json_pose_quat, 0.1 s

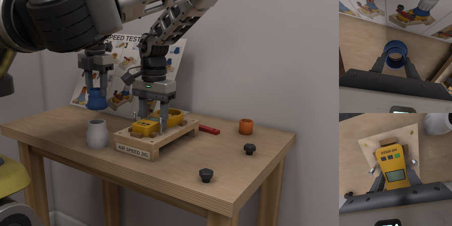R 381 -159 65, 0 0 -100, 0 100 0, 53. L 447 115 100, 0 0 -100, 0 -100 0, 49. Base. Camera -337 -677 369, 80 52 -30, 55 -84 1
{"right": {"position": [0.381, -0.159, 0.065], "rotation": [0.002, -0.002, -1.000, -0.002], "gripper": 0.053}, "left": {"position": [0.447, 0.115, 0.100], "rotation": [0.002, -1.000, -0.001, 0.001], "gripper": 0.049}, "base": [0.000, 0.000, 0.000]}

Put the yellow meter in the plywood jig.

{"right": {"gripper": 0.067}, "left": {"gripper": 0.039}}
